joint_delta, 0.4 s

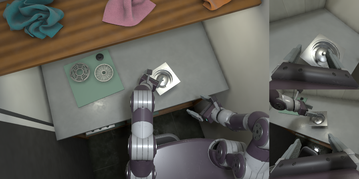R joints 20 -15 42 146 118 40 9, 306 -146 247, 56 40 -73, 58 -82 0, 94. L joints -12 40 41 87 146 40 9, 538 5 106, 59 -49 -64, -64 -77 0, 84. Torso joints 824. Base. Camera 162 193 1356, 24 -5 -97, -19 -98 0

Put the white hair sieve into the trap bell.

R500499500501501500500500 L618519497482461502512500 B500500500
